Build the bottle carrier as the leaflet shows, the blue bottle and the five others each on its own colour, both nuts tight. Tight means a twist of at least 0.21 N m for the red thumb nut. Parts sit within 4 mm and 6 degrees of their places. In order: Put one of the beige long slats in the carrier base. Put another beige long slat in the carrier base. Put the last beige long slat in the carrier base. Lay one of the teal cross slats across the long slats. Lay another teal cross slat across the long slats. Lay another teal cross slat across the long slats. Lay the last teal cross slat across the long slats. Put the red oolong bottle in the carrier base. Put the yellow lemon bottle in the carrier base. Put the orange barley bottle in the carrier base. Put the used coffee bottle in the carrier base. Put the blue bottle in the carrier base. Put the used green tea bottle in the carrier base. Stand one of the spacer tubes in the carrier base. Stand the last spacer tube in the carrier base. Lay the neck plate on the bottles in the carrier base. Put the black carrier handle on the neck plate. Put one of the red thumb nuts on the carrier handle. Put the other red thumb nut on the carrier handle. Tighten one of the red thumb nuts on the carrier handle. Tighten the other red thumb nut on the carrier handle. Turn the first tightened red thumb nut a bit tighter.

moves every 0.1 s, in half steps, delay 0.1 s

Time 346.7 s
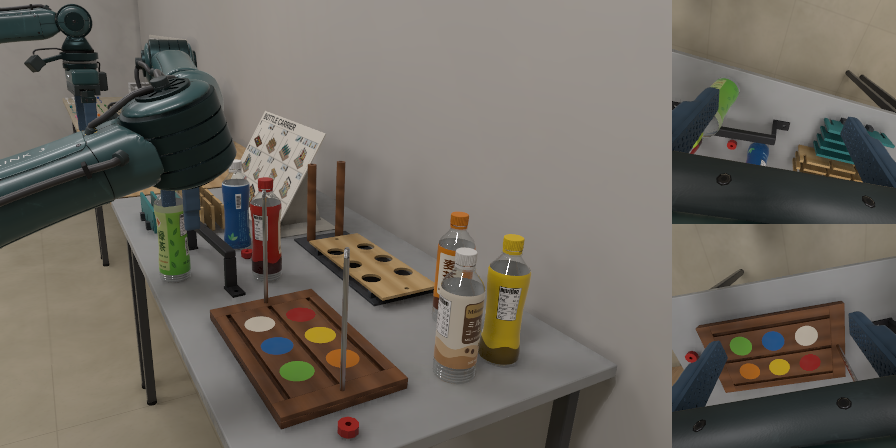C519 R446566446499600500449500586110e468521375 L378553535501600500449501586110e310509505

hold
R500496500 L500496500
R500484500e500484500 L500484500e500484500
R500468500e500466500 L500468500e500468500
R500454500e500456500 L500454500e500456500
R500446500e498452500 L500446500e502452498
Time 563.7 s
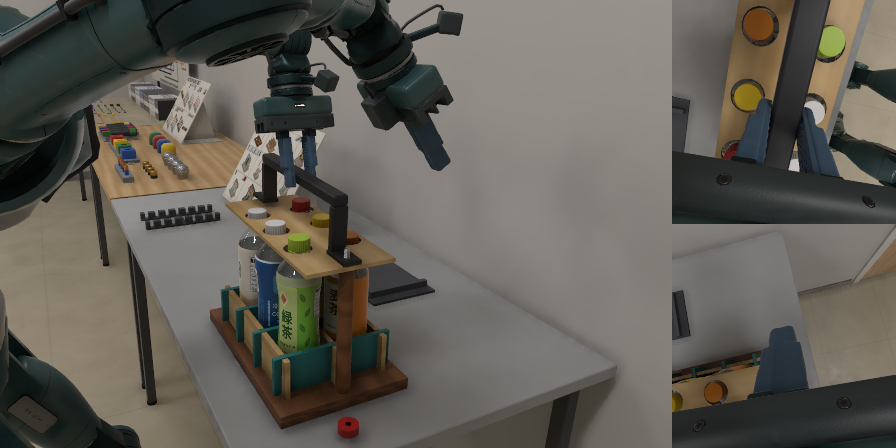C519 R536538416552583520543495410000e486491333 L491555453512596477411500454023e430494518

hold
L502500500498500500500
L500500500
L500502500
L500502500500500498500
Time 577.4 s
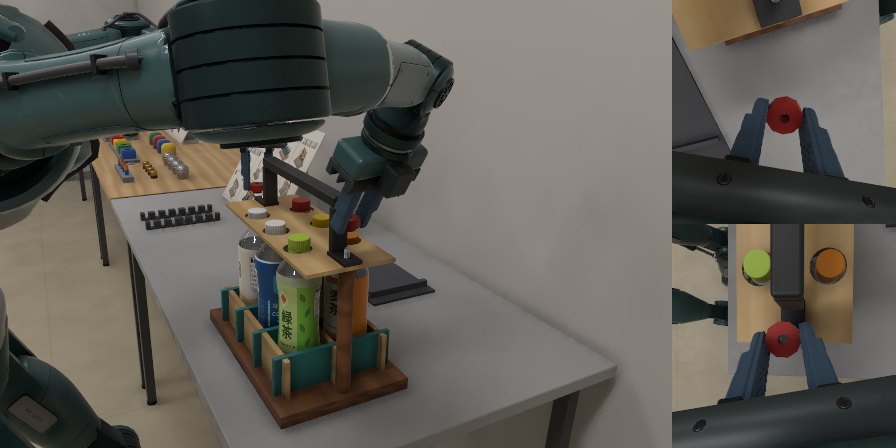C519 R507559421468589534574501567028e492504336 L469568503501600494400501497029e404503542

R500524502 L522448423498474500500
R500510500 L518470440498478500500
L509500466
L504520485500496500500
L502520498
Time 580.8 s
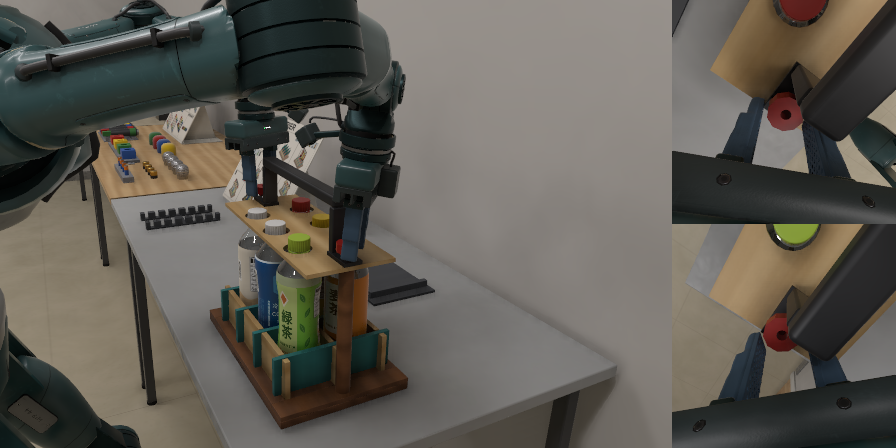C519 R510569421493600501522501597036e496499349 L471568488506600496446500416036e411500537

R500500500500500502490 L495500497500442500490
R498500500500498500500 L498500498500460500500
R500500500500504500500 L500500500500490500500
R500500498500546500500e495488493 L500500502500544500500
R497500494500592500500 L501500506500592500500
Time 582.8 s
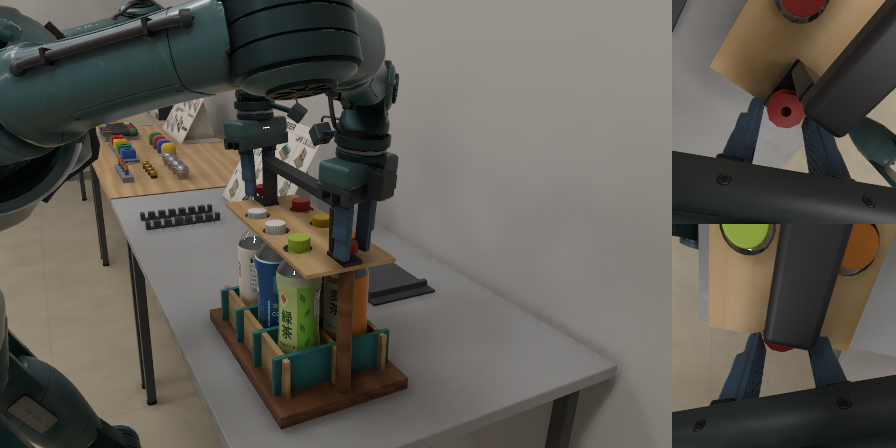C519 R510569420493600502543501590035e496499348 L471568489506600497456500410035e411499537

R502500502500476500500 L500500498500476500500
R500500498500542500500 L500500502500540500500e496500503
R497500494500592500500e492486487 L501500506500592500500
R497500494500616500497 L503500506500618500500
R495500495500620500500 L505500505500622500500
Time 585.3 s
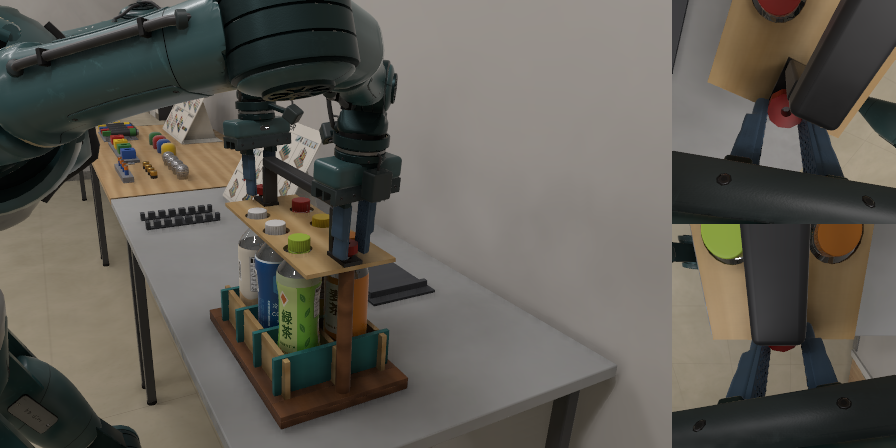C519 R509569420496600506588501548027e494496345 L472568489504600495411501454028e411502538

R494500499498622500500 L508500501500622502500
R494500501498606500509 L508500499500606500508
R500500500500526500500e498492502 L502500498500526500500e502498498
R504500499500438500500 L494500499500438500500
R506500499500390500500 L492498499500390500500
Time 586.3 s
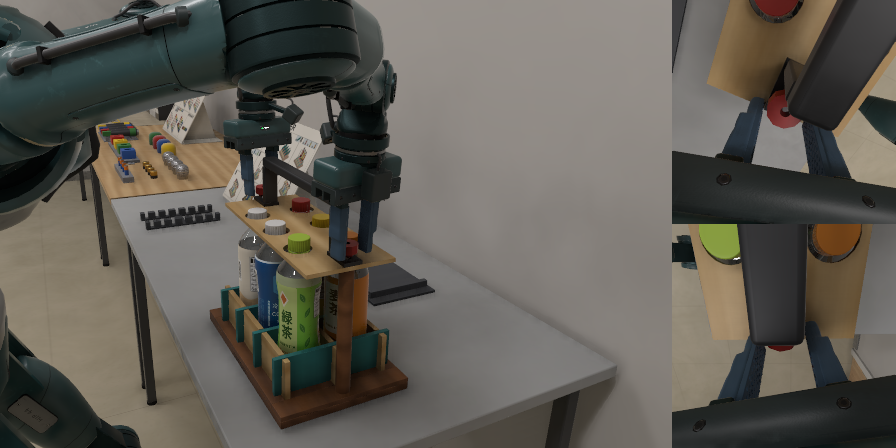C519 R510569420494600504561501579036e496499347 L471568489505600496438500421036e410499537

R503500504502426500500e504502512 L499500494500428500500
R502500502500470500500
L500500500500496500500
hold
R498500500500502500489 L500500502500500500489
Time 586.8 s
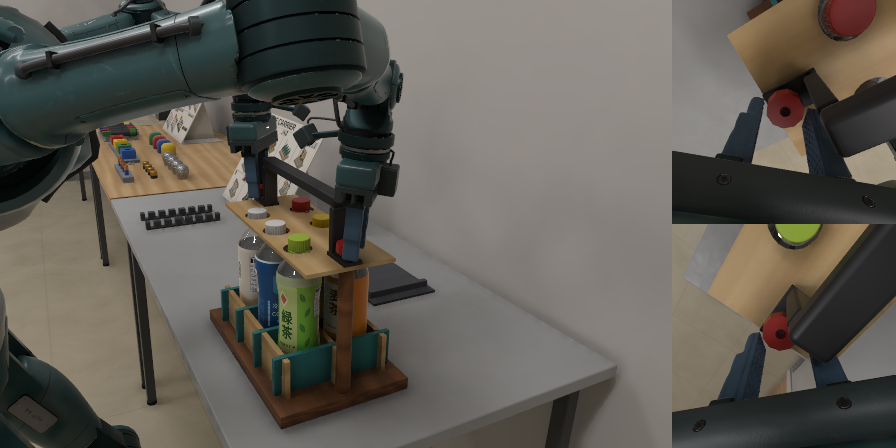C519 R510569421493600501522500598036e496499349 L471568488507600499476500403036e411498537

R498502498500500500500 L500500500500498500500
R498502498500504500500 L500500500500504500500
R497502496500546500500 L500500502500546500500
R497502494500592500500 L503500506500592500500
R495502493500616500500e491488485 L505500505500616500500e499516506
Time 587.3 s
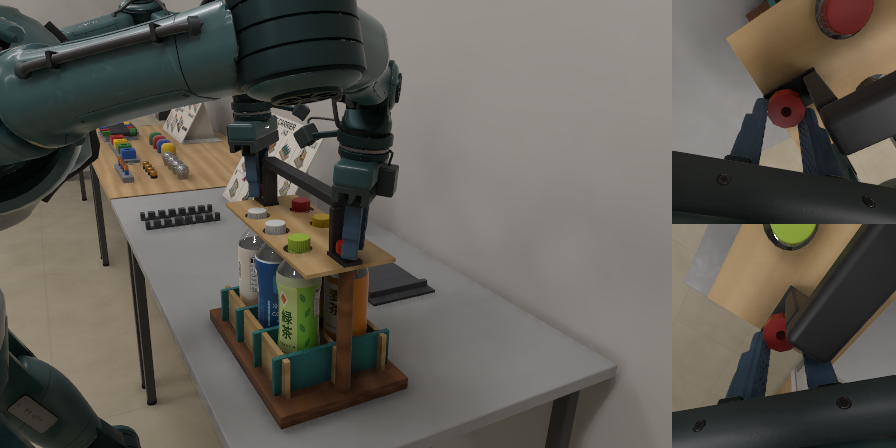C519 R510569421493600503542500591027e496499347 L471568488506600497457501410028e410500538

R493502493498620500500e490480488 L507500505500620500500
R491502495498622500500 L507500505500622500500
R491502497500622500500 L509500503500622500500
R492502499500622500500 L508500501500622500500e515512493
R492502499500606500508 L508500499500606500510e517506491
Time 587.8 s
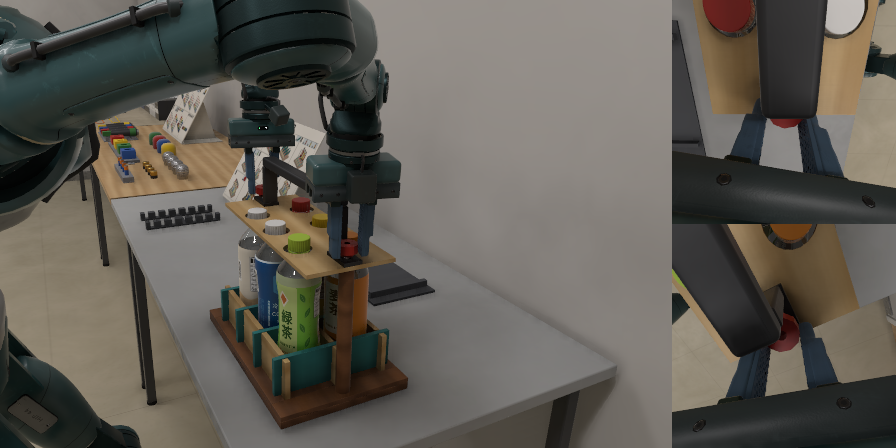C519 R508569419499600506600500505027e493495345 L473568490501600493400501496028e412504537

R498502500500526502500 L502500500500526500508
R504502499500438502500 L496500501500438500500
R508500501500390500500e504514501 L492500501500390500500
R506498501500380500500e505510505 L492500499500380500500
R507498503500378500500 L491500495500378500500
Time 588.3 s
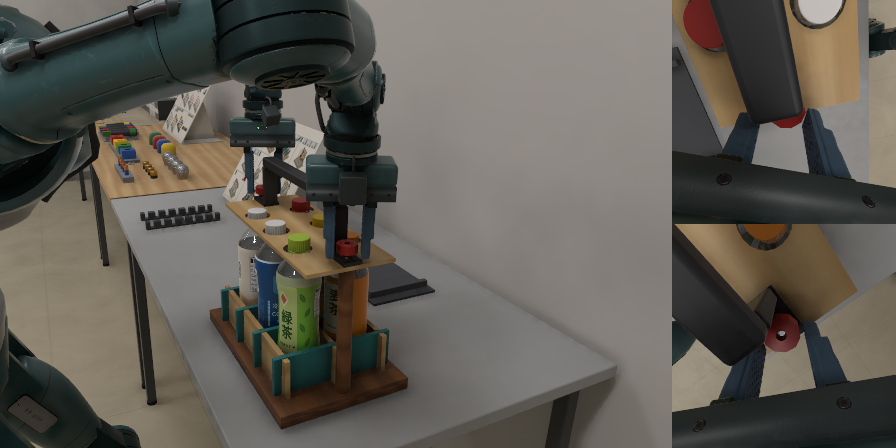C519 R508570419498600506597501526035e494496345 L472568489502600494403501476036e411502538

R507500505500378500500 L493500495500378500500e495478497
R505502507500380500500 L497500494500380500500
R503500508500388500490e507504517 L497500492500388500489
R503500504500426500500 L497500494500426500500
R502500500500476500500 L498500498500476500500
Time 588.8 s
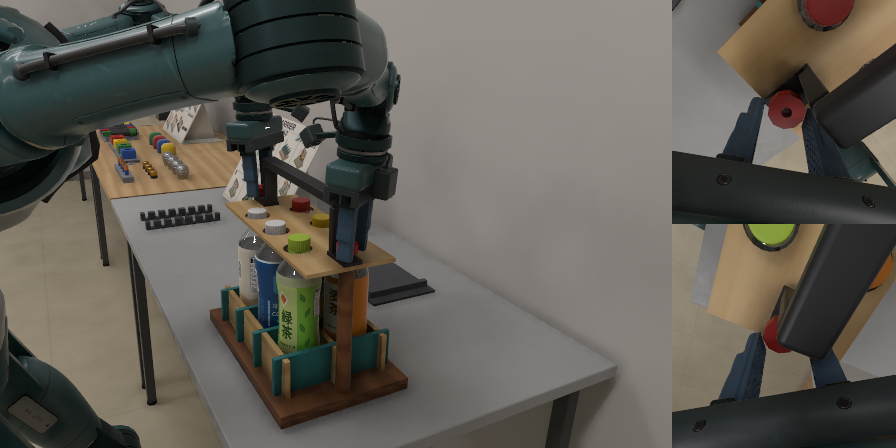C519 R510569421493600501527501596030e496499349 L471568488507600498471500404030e411498537

R499500496500540500500 L500500502500540500500
R497500494500592500500 L501500506500592500500
R495500493500618500500 L503500506500618500496e497514507
R495500493500622500500 L505500505500622500500
R493500495500622500500e490480491 L507500505500622500500
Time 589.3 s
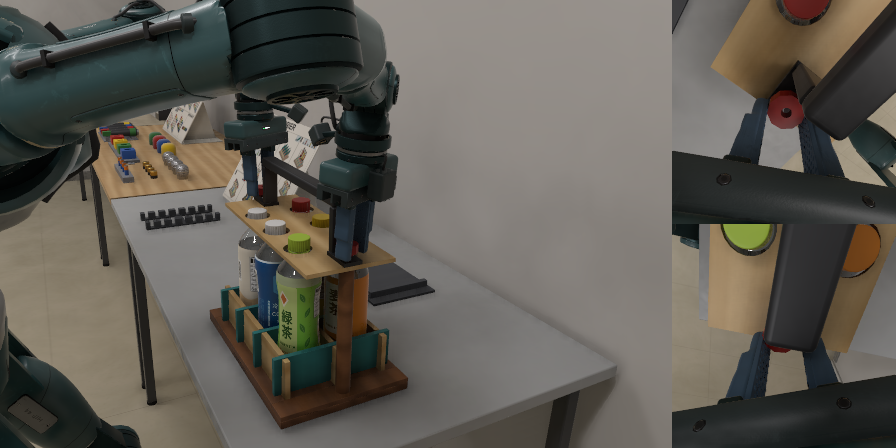C519 R509569420495600505576501565027e495497346 L472568489505600495423500436029e411501538

R491500497498620500500 L507500503500622500500
R491500497498622500500 L507500503500622500500
R492500499500606500508 L506500501500606500510
R498500498500526500500 L502498502500526500507e504498497
R504498499500438500500 L496498503500436500500
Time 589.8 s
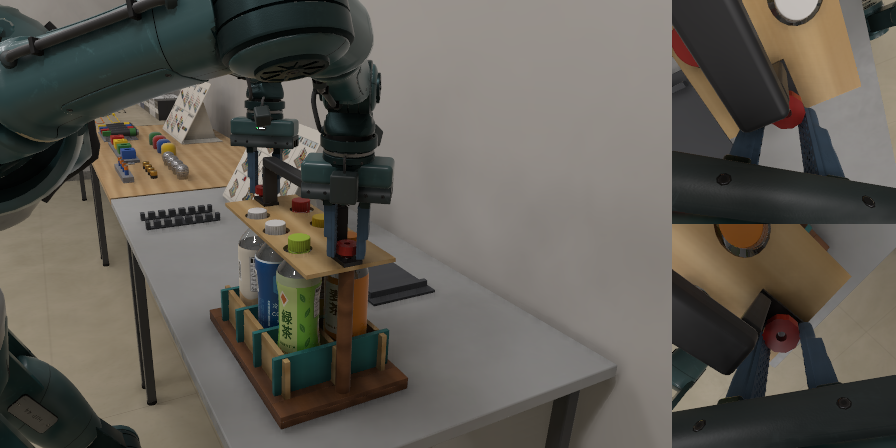C519 R507570419501600506596501473033e493494345 L473568489499600493404501529033e413504537

R508498501500390500500e504512501 L492500499500388500500
R508500501500380500500e505510505 L491502497500380500500
R507502503500378500500e508512511 L493500495500380500500
R505500505500380500500 L495500495500380500500
R505500507500380500500 L495500495500380500500e499478494
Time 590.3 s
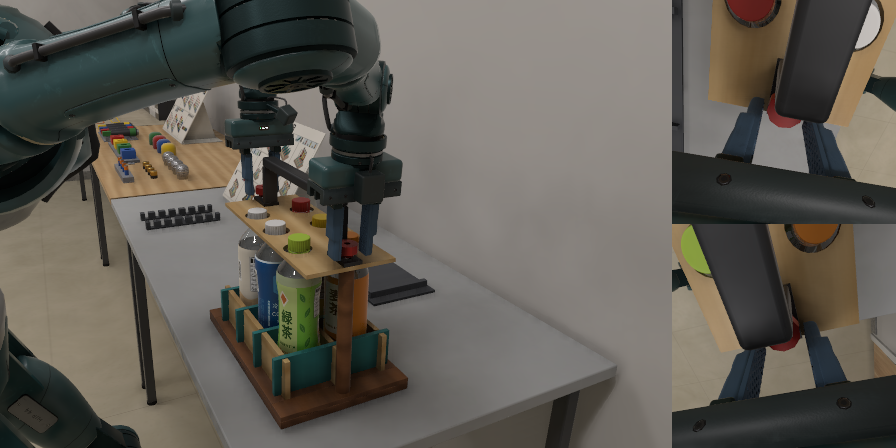C519 R509569420495600505577501564035e495497346 L471568489505600495423500437036e411501538

R505500507500386500490 L495500495500388500489
R503500504500424500500 L497498496500426500500
R500500500500476500500 L500500498500476500500
R497500496500542500500e495488495 L502500502500540500500
R497500494500592500500 L503500506500592500500
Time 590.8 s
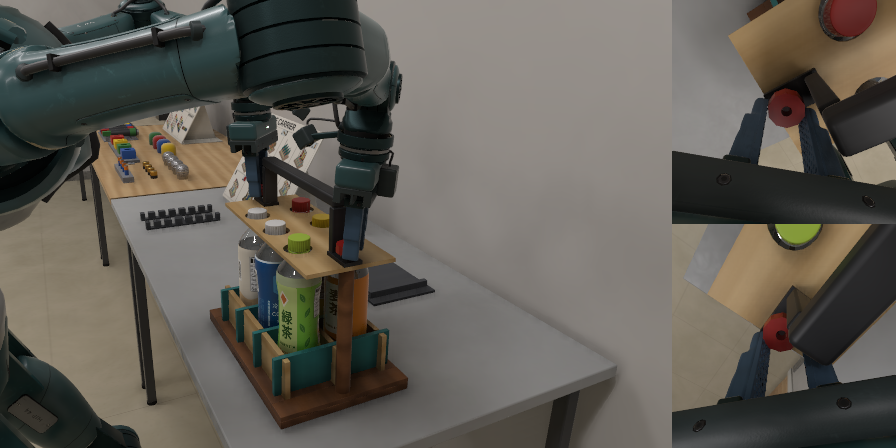C519 R510569421493600501526501597027e496499348 L471568488507600498473500404029e411498537

R495500493500618500500 L505500505500616500500
R493500495500622500500 L507500505500622500500e504514501
R491500495500622500500 L507500503500622500500
R491500497500622500500e491478495 L509500503500622500500
R492500499500622500500 L508500501500622500500
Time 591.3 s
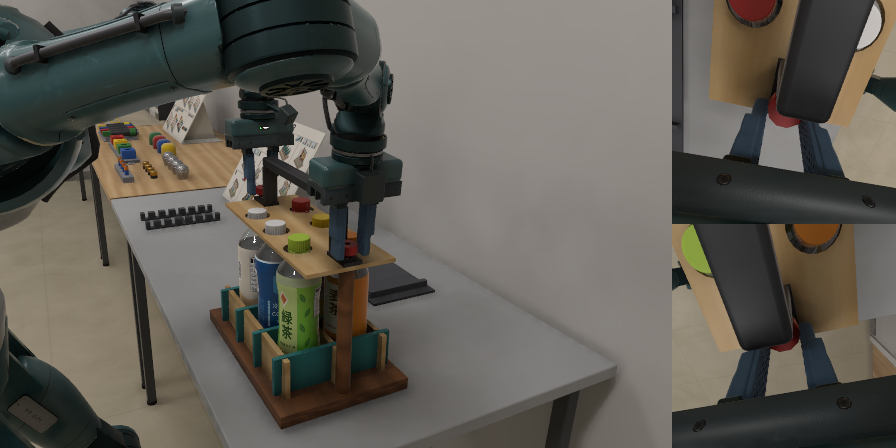C519 R508569419498600506596501527027e494495345 L472568490502600494403501475029e412503538

R492500501500606500508 L508500499500606500510
R498500500500524500500 L502500500500526500507
R504500499500436500500 L496500501500436500500e490488504
R508500501500390500500 L492500501500388500500
R508500501500380500500e507516505 L491500497500380500500
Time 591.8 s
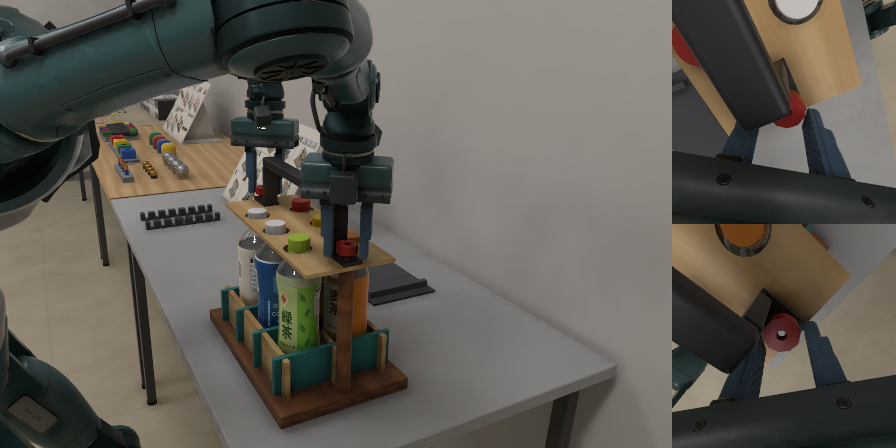C519 R508569419499600506600500505035e494496345 L473568490501600493400500496036e412503538

R507500503500380500500e506508509 L491500495500380500500
R507498505500380500500 L493500495500380500500
R505500505500380500500 L495500495500380500500e499478494
R503502506500386500490 L497500494500386500489
R501500504500426500500 L499498496500426500500
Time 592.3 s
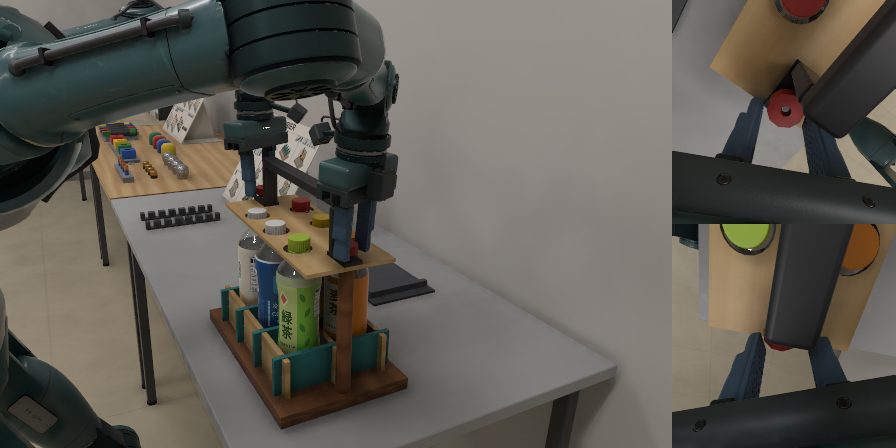C519 R510569420493600503543500590035e496499348 L471568488506600497456500410036e411498537

R502498502500476500500 L500500498500476500500
R499500496500540500500 L500500502500540500500
R497500494500592500500e492486487 L503500504500592500500
R495500493498618500500 L503500508500616500500
R493500493498622500500 L505500505500620500500
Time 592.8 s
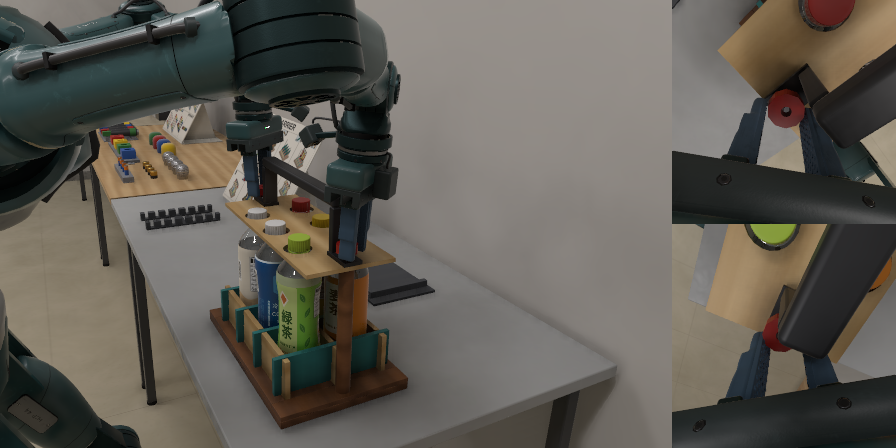C519 R509569420494600504560501580027e495497347 L471568489505600496438500421028e410500538

R493500495500622500500 L507500505500622500500e508514499
R491500497500622500500 L509500503500622500500
R492500499500622500500e494480499 L508500501500622500500
R492498499500606500508e495478505 L506500499500606500508
R498498500500524500500e498492502 L502500500500526500500
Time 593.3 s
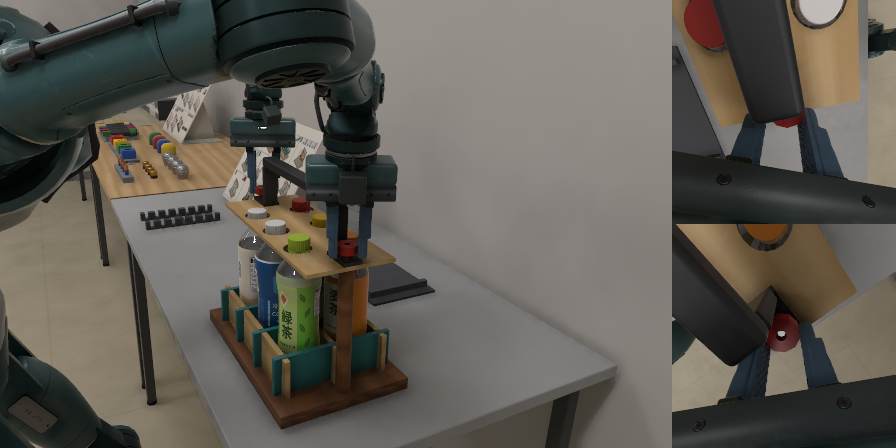C519 R508569419501600506599500484027e493493345 L473568490499600494401500517028e413504537

R504498499500436500500 L496500501500436500500
R508500501500390502500 L492500499500390500500
R508502501500380500500e507516505 L492500499500380498500e485482505
R507500503500380500500e508512509 L493500497500380500500e490478500
R505500505500380500500 L493500495500380500500
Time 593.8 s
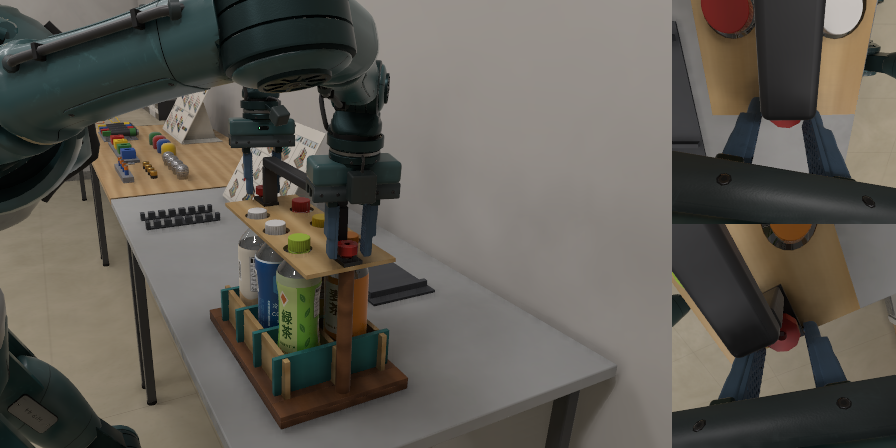C519 R509569420496600506588501547035e495497346 L472568489504600494411501455036e411501538

R505500505500380500500 L495500493500380500500
R505500505500388500500e507506517 L497500494500388500500
R503500504500428500500 L499500496500428500500
R500500502500472500500 L500500498500470500500
R500500500500494500500
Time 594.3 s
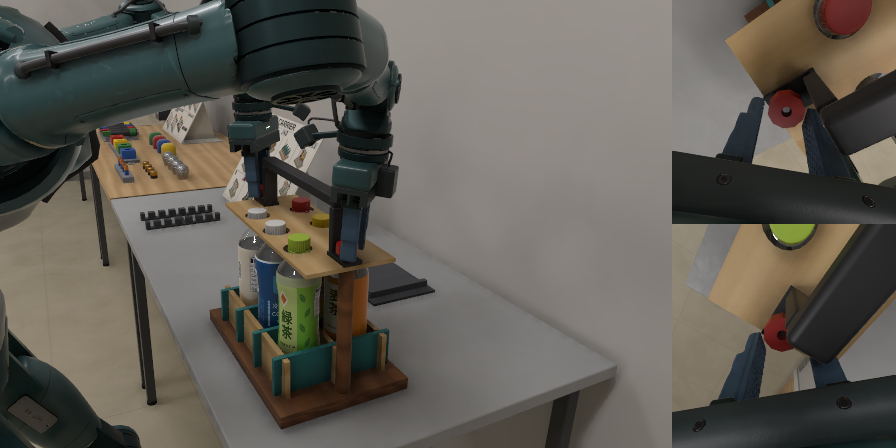C519 R510569421493600501523501597035e496499349 L471568488507600498476500403036e411498537

R500500500
hold
R500500500500500500490 L500500500500500500490
hold
R500500500500506500500 L498500500500506500500
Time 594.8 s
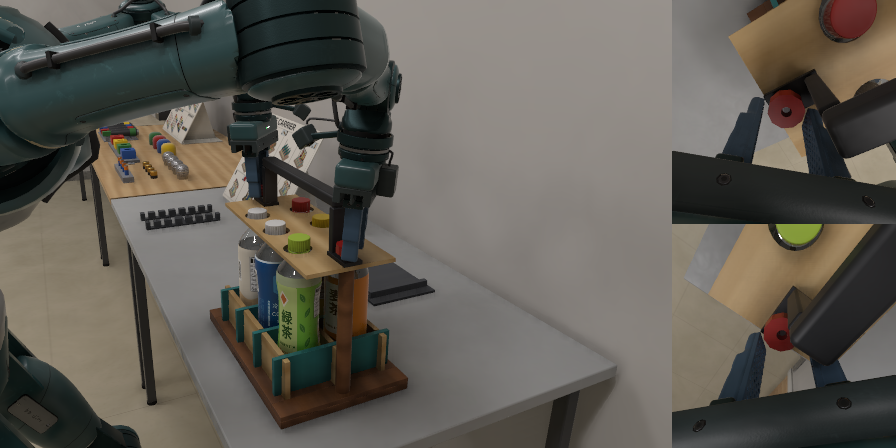C519 R510569421493600501522501598029e496499349 L471568488507600498477500403031e411498537

R499500496500546500500 L500500502500546500500
R497500494500592500500 L501500504500592500500e497510505
R495500493500616500500 L503500506500616500497
R495500495500620500500e492484487 L505500505500622500500
R493500495500622500500 L507500503500622500500
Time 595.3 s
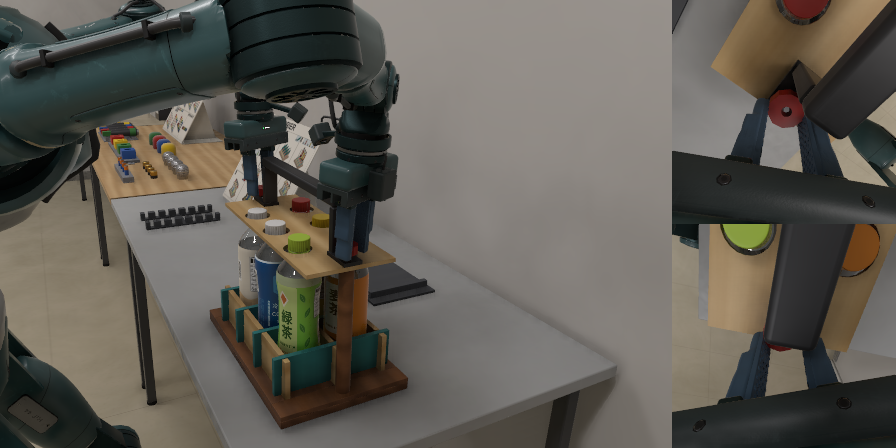C519 R509569420495600505576501565027e495497346 L471568489505600495423500436027e411501538

R491500497500622500500 L507500503500622500500
R492500499500622500500e494484501 L508500501500622500500
R492500501498606500508e495480507 L506500499500606500509
R498500500500526500500e499494504 L502500500500526500500
R504500499500438500500 L496500501500438500500
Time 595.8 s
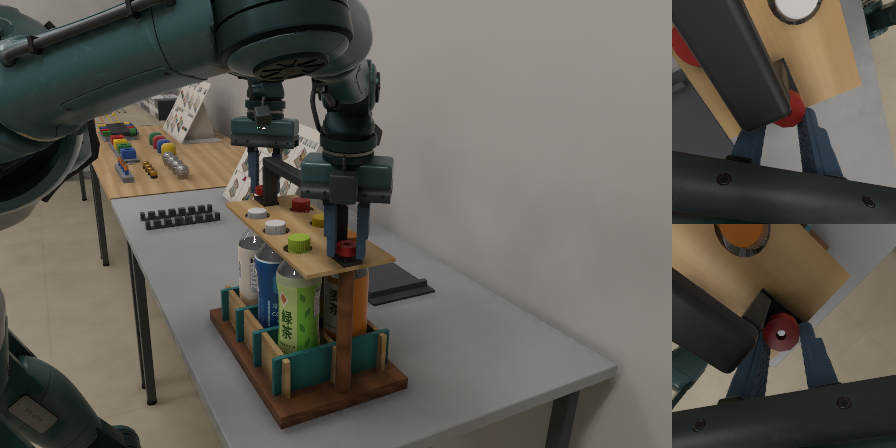C519 R507569420501600506596500473032e493493345 L473568489498600493404500529035e413505537

R508500499500390500500 L492500501500390500500e485480505
R508500501500380500500 L491500497500380500500
R507500503500380500500e508512509 L493500497500380500500
R507500505500380500500 L495500495500378500500
R505500507500380500500 L495500495500380500500
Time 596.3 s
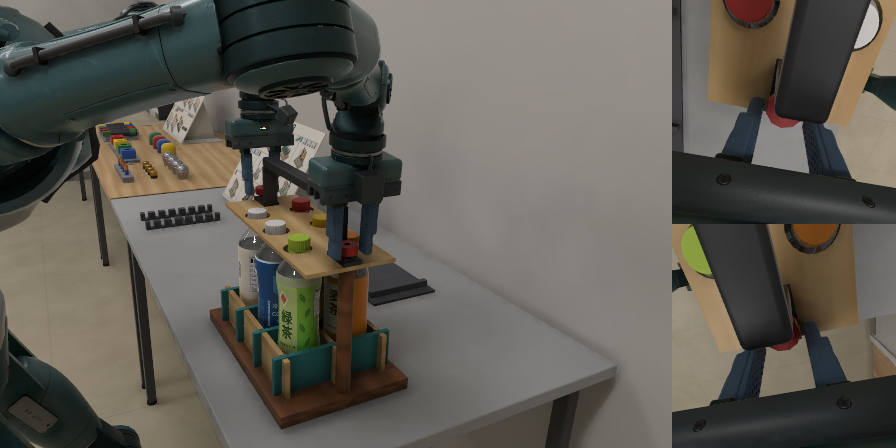C519 R509569420496600505577500564035e495497346 L471568489504600495422500437036e411500538

R503500508500386500490e507506519 L495500493502388500489
R503500504500424500500e504502513 L499498496502426500500
R500500500500476500500 L500500498500474500500
R499500496500542500500 L500500502500540500500
R499500494500592500500 L503500506500592500500
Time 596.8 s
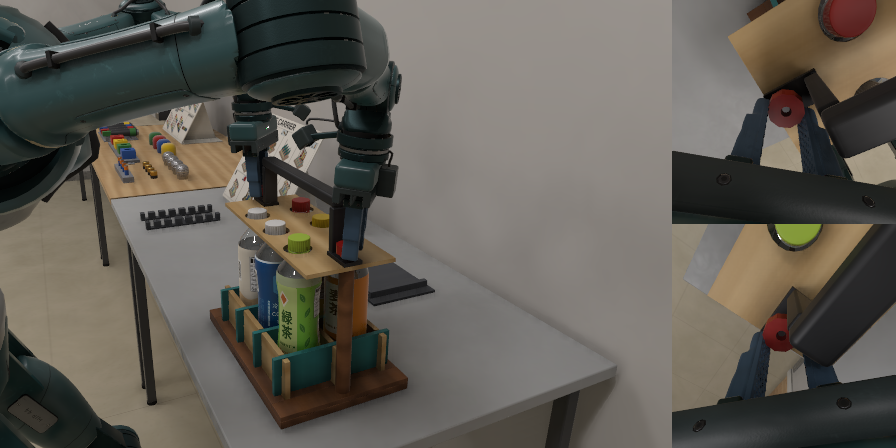C519 R510569421493600502526500597027e496499348 L471568488507600498473500404027e411498537

R497500492500616500500e491486485 L503500506500618500500e497512505
R495500495500620500500 L505500505500620500500
R493500495498622500500 L507500505500622500500
R493498497498622500500 L507500503500622500500
R492498499500622500500e494482499 L508500501500622500500
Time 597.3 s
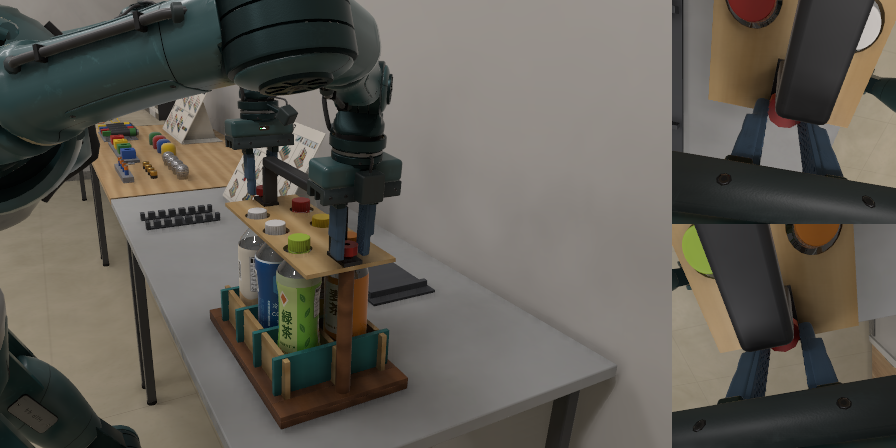C519 R508569420498600506596501527027e494496345 L472568489502600494403501475027e412503538

R494498499500606500508e494480503 L508500501500606502509
R498498500500526500500 L502500500500526500500
R504500499500438500500 L496500501500438500500
R506502499500390500500e504514499 L492500499500390500500e485482505
R506500501500380500500 L491500497500380500500
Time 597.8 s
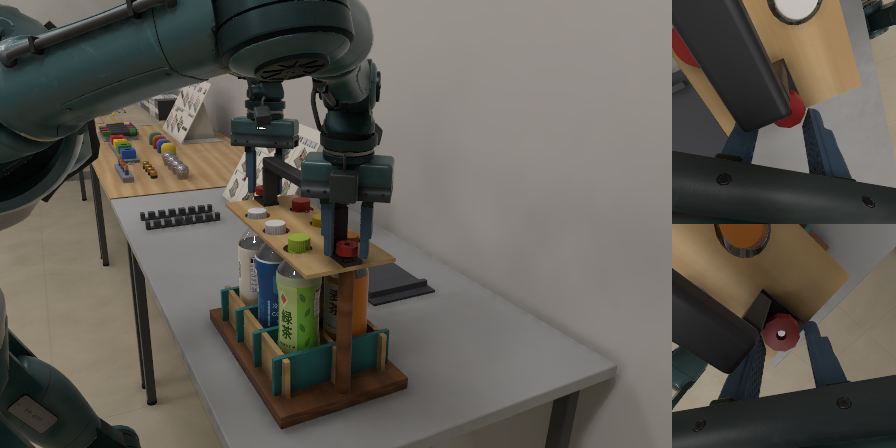C519 R508569419499600506600500505035e494495345 L473568490500600493400500497036e412503538

R507500503500380500500 L493500495500380500500
R507500505500380500500 L493500497500378500500
R507500507500380500500e509508517 L495500495500380500500e499478494
R503500508500386500490e507502519 L497500494500386500489
R501500504500424500500 L499498494500426500500
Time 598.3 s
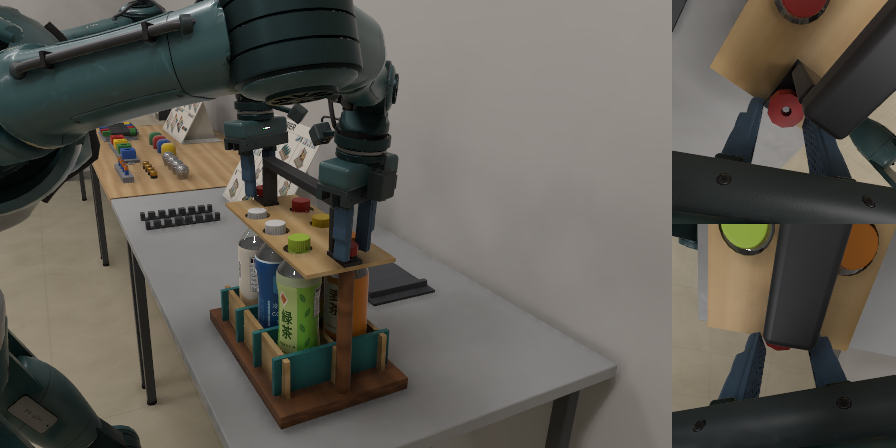C519 R510569421494600503543500590035e496498348 L471568488506600497455500411036e411498537

R500500502500476500500 L500500498500476500500
R500500498500542500500 L500500502500540500500
R499500494500592500500 L503500506500592500500
R497500492500616500497 L505500505500618500497
R495500495500622500500e492486487 L505500505500622500500
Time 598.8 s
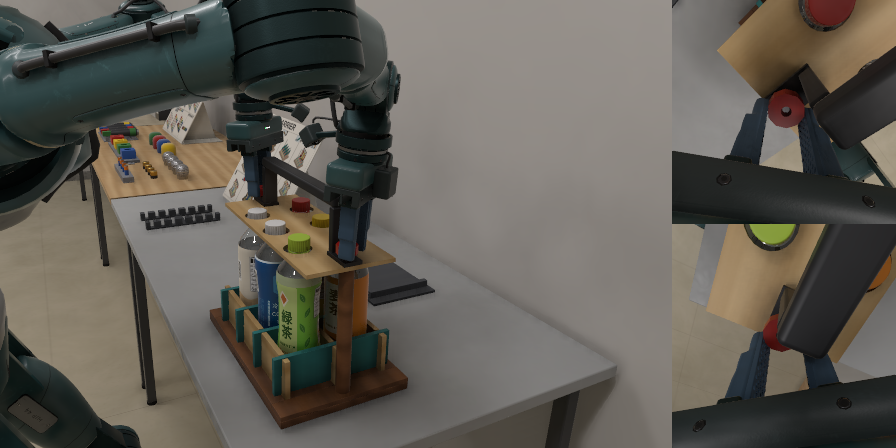C519 R509569420494600504560501580028e495498346 L471568489505600496438500421028e411500538

R493500495500622500500 L507500505500622500500
R493500497500622500500e491478495 L509500503500622500500
R492500499500622500500 L508500501500622500500e513510494
R494500501500606500508 L508500501500606500508e515504491
R498500500500526500500 L502500500500524500500
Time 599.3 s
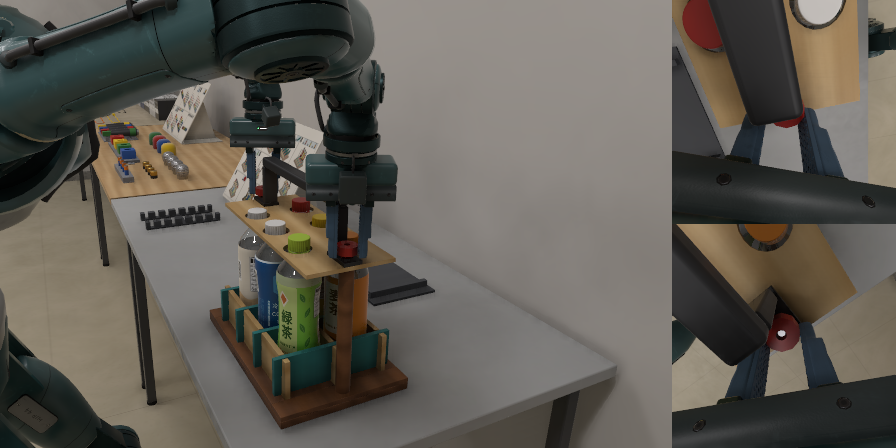C519 R508569420501600506599500484028e493493345 L473568489499600494402500518029e413504537

R504500499500438500500 L496500501500436500500
R506500499500390500500 L492500499500390500500
R508500501500380500500 L492500499500382500500
R507500503500380500500e508510511 L493500497500380500500e490482500
R507500505500378500500 L493500495500378500500
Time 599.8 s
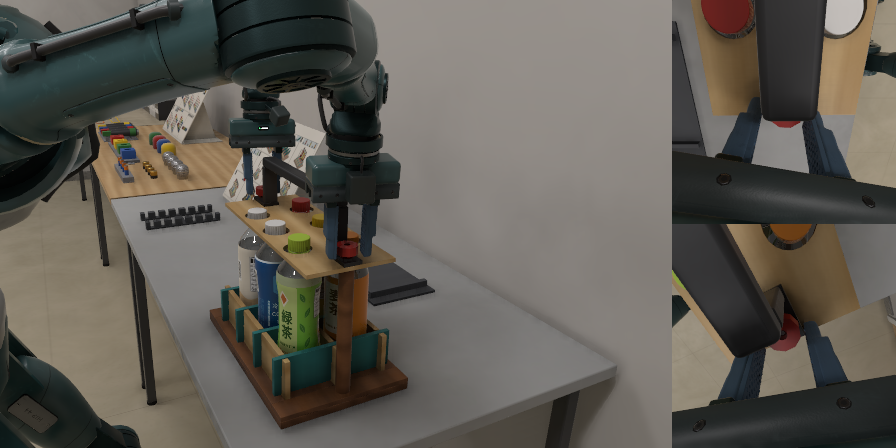C519 R509569420496600506589500546036e495497346 L472568489503600494410500455036e411501538

R505498505500380500500 L495500493500380500500
R503500506500388500489 L497500492500388500489e503478491
R503500504500424500500 L499500496500426500500
R502500502500476500500 L498500498500476500500
R500500498500542500500e498492498 L500500502500540500500
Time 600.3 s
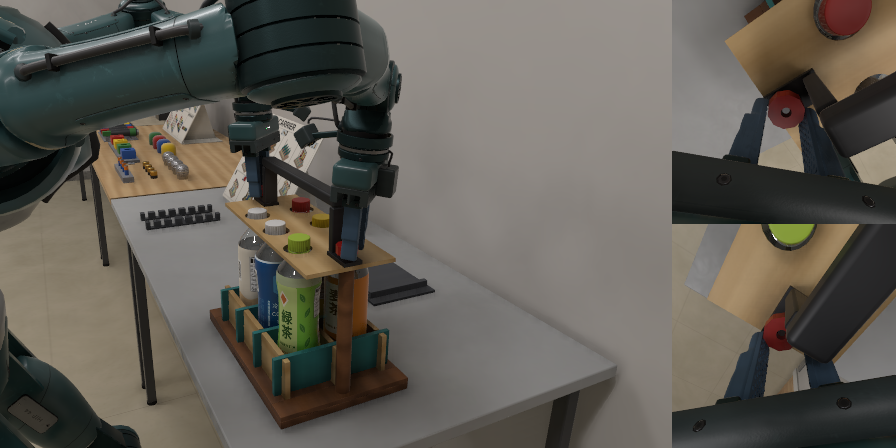C519 R510569421492600501522500598029e496500348 L471568488507600498476500403029e411497536

R499500494500592498500 L501500506500592500500
R497500494500616500496 L503500506500618500496
R495500495500622500500e490482488 L505500505500622500500
R493500497500622500500 L505498505500620500500
R493500497500622500500 L507498505500620500500
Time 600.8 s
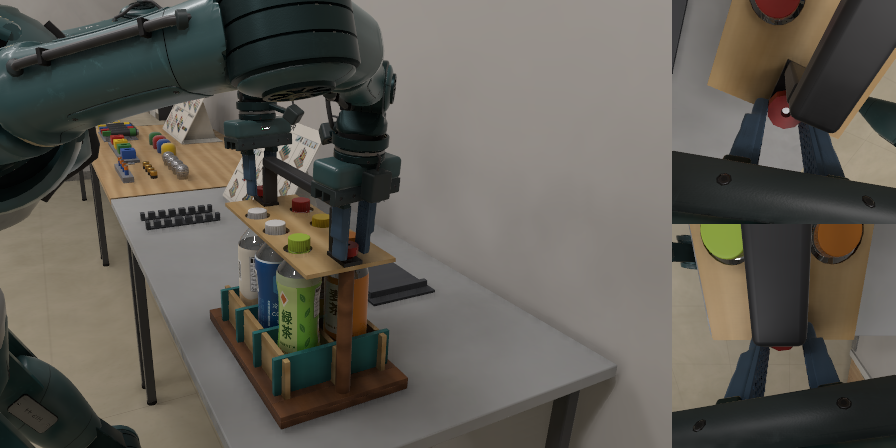C519 R509569420496600506588501547029e494496345 L472568489503600494411500455029e411502538

R492500499500622500500 L509498503500622500500e515510493
R494500501500606500510 L506498501500606500510e515504491
R498500500500526500507 L502498502500526500507
R504500499500438500500 L496500503500438500500
R508500499498390500500e504510501 L494500501502390500500
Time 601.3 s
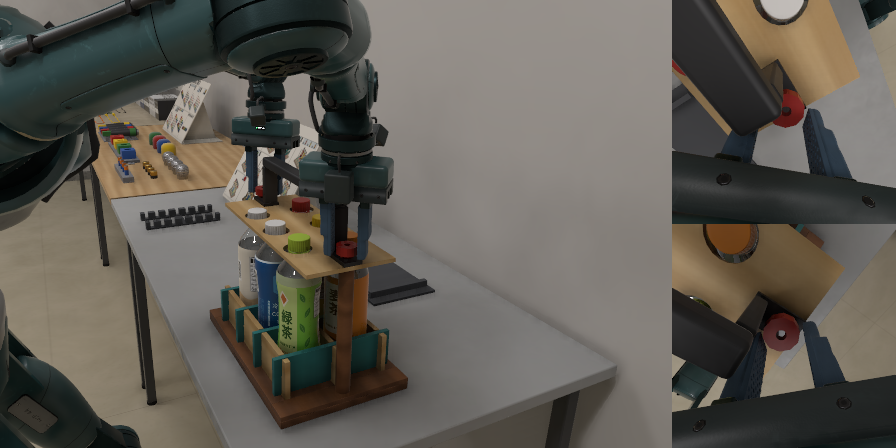C519 R508569420501600506599500484036e494495345 L473568489499600493401500517036e412503537

R508500501500380500500 L491500497500380500500
R507500505500380500500 L493500495500380500500
R505500505500380500500 L493500495500380500500e495478497
R505500505500378500500 L495500495500380500500
R503500506500386500500e507506517 L495500493500386500500
